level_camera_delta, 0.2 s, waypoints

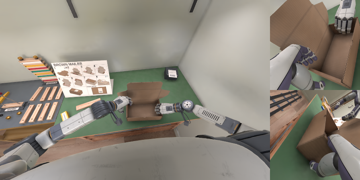R 193 687 277, -24 93 29, -97 -21 -12, 6, tips 14 37 122, 21 59 124, 4 58 125, -13 59 122, -27 62 109. L -59 574 262, 12 99 12, -67 17 -73, 57, tips 15 -10 124, 21 -83 126, 4 -82 126, -12 -83 122, -28 -85 109. Base. Head -9 54. Camera 704, 0 81 58, 100 0 0

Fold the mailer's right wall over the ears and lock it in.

R494501506501500501494t502506498i500498499m500497499r501497499l500500500 L434500502496477502501t500500500i500501500r500500500l500500500 B500500500 E500500
